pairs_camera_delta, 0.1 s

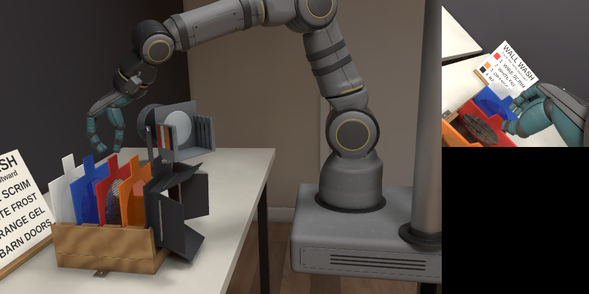R -214 0 789, 6 96 26, -97 -1 24, 19, tips 13 24 105, 18 55 105, 3 55 105. Base. Camera 413, -6 -96 -26

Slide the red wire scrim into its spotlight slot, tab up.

position x=+2 y=+10 z=+1 rotation rx=+0.0 ry=-0.5 rz=-0.1 grip=-10 thumb thumb_x=+0 thumb_y=+7 thumb_z=+0 index index_x=+0 index_y=-4 index_z=+0 middle middle_x=+0 middle_y=-5 middle_z=+0 | base forward=+0 left=+0 turn_left=+0.0
